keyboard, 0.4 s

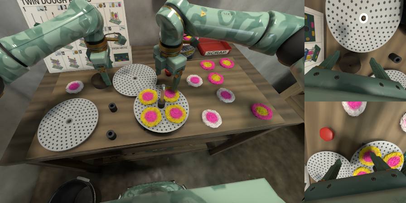R 54 340 331, 0 100 -1, 58 -1 -81, 88. L -185 359 383, 0 100 0, 13 0 -99, 92. Base. Head -7 56. Camera 429, 0 83 56, 100 0 0

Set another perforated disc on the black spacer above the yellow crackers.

R> a21 f13 w59 e20 z3
